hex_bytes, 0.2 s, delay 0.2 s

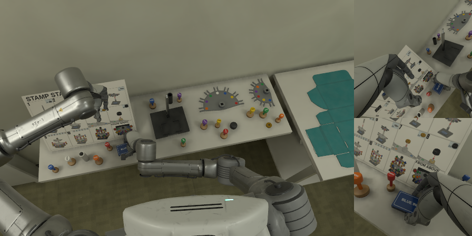R -235 1127 402, -32 94 -11, -33 -1 94, 31, tips 13 19 134, 16 84 136, 7 47 81, -11 43 72. L -274 821 431, -3 94 -34, -10 -34 -93, 31, tips 13 -18 134, 16 -83 136, 7 -47 80, -11 -44 71. Base. Camera 1144, 0 90 44, 100 0 0

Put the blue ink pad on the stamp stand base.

800800800800800800DB080688D7E18127867DC8008007EB8008007F3800800800800800800B24800800800800800800800800800800800800800800800
